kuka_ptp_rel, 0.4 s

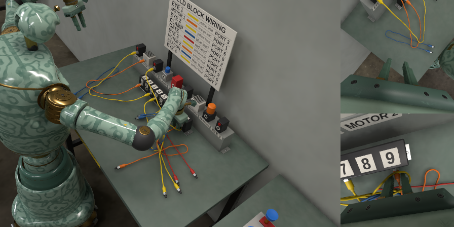R joints 84 56 -80 88 107 -97 61, 559 -364 894, 13 -1 -99, 0 -100 1, 20. L joints 110 77 -73 118 150 -114 21, 412 311 1115, 16 -30 -94, -89 -45 -1, 32. Torso joints 287. Base. Camera -125 -1019 1937, 49 51 -71, 79 -60 12

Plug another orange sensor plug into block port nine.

R: PTP_REL {A1 -0.21, A2 7.45, A3 -0.80, A4 15.71, A5 0.24, A6 -1.03, A7 9.20}
R: GRIP(19.8)
L: PTP_REL {A1 -0.06, A2 -0.03, A3 -0.02, A4 -0.11, A5 -0.05, A6 0.02, A7 -0.11}
